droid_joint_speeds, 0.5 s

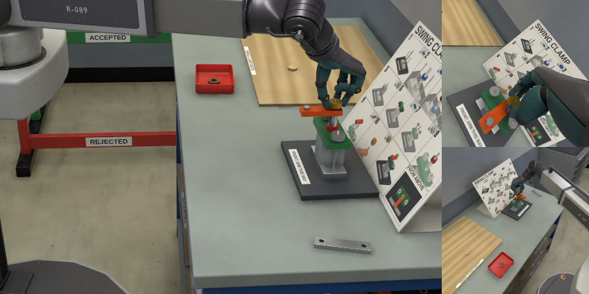R joints 14 94 155 29 -71 -54, 745 -76 1028, 0 0 -100, 81 59 0, 17, tips 17 30 121, 24 60 122, 6 64 122, -8 30 74, -17 31 66. Torso joints 686. Camera 589 -1377 1661, -5 86 -50, 100 7 3

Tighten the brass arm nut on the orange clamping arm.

[-0.26, 0.01, -0.090, -1.16, 0.47, 2.13, 0.98, -0.003, -0.011, 0.009, 0.000, 0.005, 0.004, 0.001, 0.006, 0.004, 0.000, -0.003, -0.010, 0.000, -0.002, -0.007, 0.000]
